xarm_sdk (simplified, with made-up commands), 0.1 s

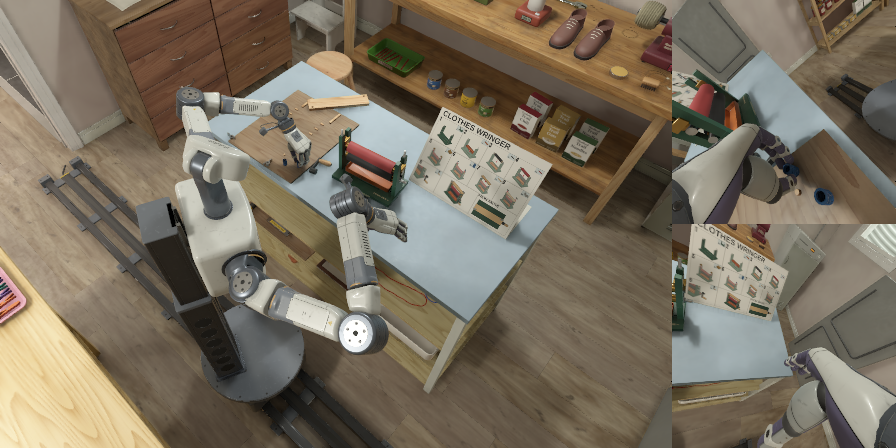R 462 -193 1151, 0 0 -100, 99 -17 0, 96, tips 15 -12 123, 21 106 124, 4 106 125, -13 107 122, -28 104 102. L 405 416 879, 0 0 -100, -43 90 0, 13, tips 15 -32 124, 24 -60 126, 6 -60 126, -10 -40 66, -21 -39 59. Base. Camera 55 -871 2293, 21 54 -81, 93 -37 0
right.set_servo_cartesian([461.9, -192.5, 1151.4, 179.8, -0.3, 80.1])
right.set_gripper_position(850)
right.move_thumb(15.0, -12.0, 123.1)
right.move_index(21.1, 105.6, 124.2)
right.move_middle(4.0, 106.3, 125.3)
right.move_ring(-12.5, 106.7, 121.6)
right.move_little(-28.1, 104.4, 102.2)
left.set_servo_cartesian([404.7, 416.2, 878.5, 179.9, 0.2, -154.6])
left.set_gripper_position(119)
left.move_thumb(15.4, -31.6, 124.4)
left.move_index(23.9, -59.9, 125.6)
left.move_middle(6.4, -60.2, 125.7)
left.move_ring(-9.9, -40.2, 66.1)
left.move_little(-21.3, -39.4, 59.5)
base.move(0.0, 0.0, 0.0)

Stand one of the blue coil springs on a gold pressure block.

left.set_servo_cartesian([404.7, 416.3, 878.6, 179.9, 0.2, -154.6])
left.set_gripper_position(70)
left.move_thumb(15.3, -35.5, 123.9)
left.move_index(23.8, -58.0, 125.5)
left.move_middle(6.4, -58.5, 125.6)
left.move_ring(-9.9, -40.3, 65.3)
left.move_little(-21.1, -39.4, 59.6)
base.move(0.0, 0.1, 0.0)
